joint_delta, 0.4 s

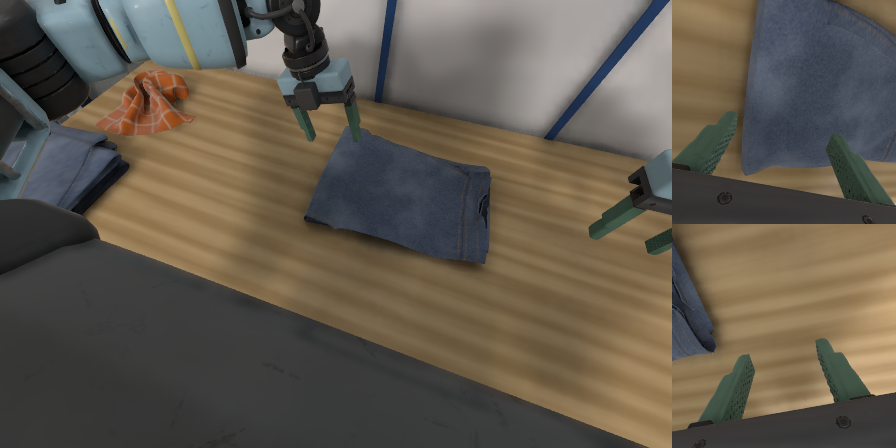R joints 110 54 -72 108 88 -102 52, 492 -282 952, 0 0 -100, 1 -100 0, 59. L joints 119 39 -91 85 -78 77 45, 579 174 924, 0 -29 -96, 0 -96 29, 85. Torso joints 389. Base. Head 20 58. Camera 185 24 1277, 50 18 -85, 34 -94 0

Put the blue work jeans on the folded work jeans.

L492513503494505501481500 B500500500 E499499
